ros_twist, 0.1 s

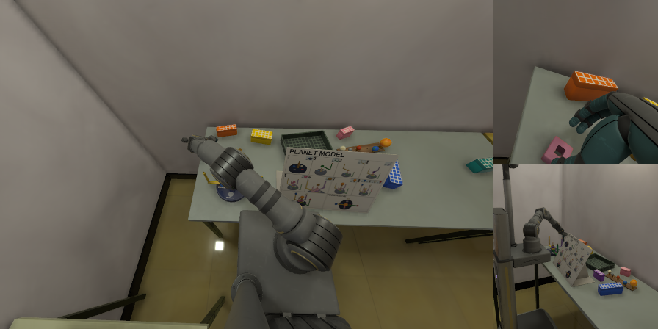R 535 370 48, 13 22 -97, 86 -52 0, 43, tips 12 12 104, 18 67 105, 4 67 105. Base. Camera 7 161 752, 52 1 -86, 2 -100 0

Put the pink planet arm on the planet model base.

twist: {linear: {x: 0.000, y: 0.001, z: -0.075}, angular: {x: 0.00, y: 0.00, z: 0.00}}
gripper: {position: 0.043}
thumb: {thumb_x: 0.000, thumb_y: 0.000, thumb_z: 0.000}
index: {index_x: 0.000, index_y: 0.000, index_z: 0.000}
middle: {middle_x: 0.000, middle_y: 0.000, middle_z: 0.000}
cmd_vel: {linear: {x: 0.000, y: 0.000}, angular: {z: 0.00}}
